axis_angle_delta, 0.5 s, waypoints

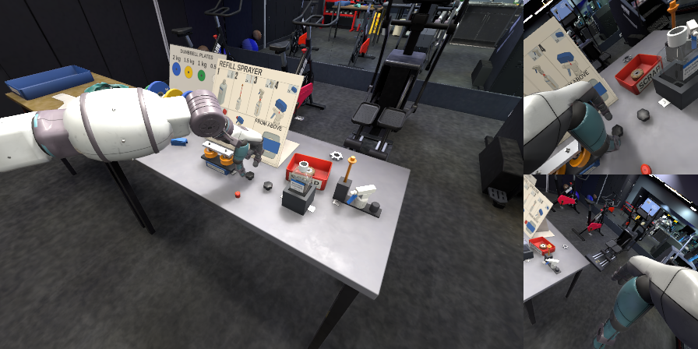R 479 -459 1271, 0 1 -100, 100 -1 0, 119, tips 21 -14 152, 30 130 154, 6 130 155. L 756 205 904, 0 0 -100, -90 44 0, 23, tips 22 -28 153, 22 -87 155, 9 -55 93. Base. Head 15 42. Camera 225 22 1371, 72 19 -67, 26 -97 0

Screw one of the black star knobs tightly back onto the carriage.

right position: 0.0 0.0 0.0; thumb: 0.0 0.0 0.0; index: 0.0 0.0 0.0
left position: 0.1 0.1 -3.3; rotation: -0.36 -0.93 0.12 0.1; gripper: 2.4; thumb: 0.0 0.0 0.0; index: 0.0 -0.1 0.0; middle: 0.0 0.0 0.0
head: 0.1 0.0
